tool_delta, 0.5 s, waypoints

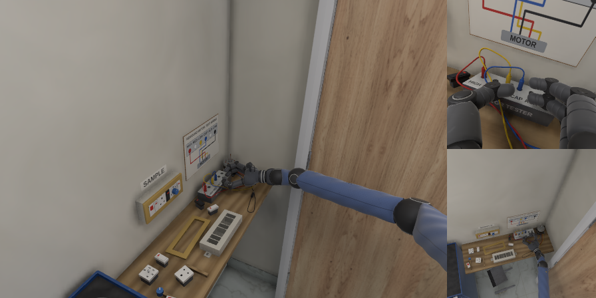R 7 729 1109, -93 18 32, 28 -20 94, 23, tips 0 -23 158, 15 22 160, -15 22 160. Base. Camera 1663, 0 47 88, 100 -1 0

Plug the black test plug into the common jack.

R510494424516452455499t500500500i500500500m500501500 B500500500
